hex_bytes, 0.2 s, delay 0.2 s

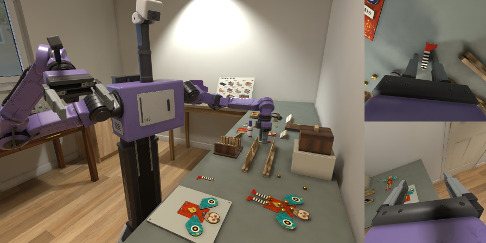R -214 89 429, 64 48 -59, -68 1 -73, 94. L 459 460 1074, 0 100 0, -6 0 -100, 35. Base. Camera 472, -1 29 96, 100 4 0

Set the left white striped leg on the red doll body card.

8008008008008008000007FF7FD7DA800800800E62800800800
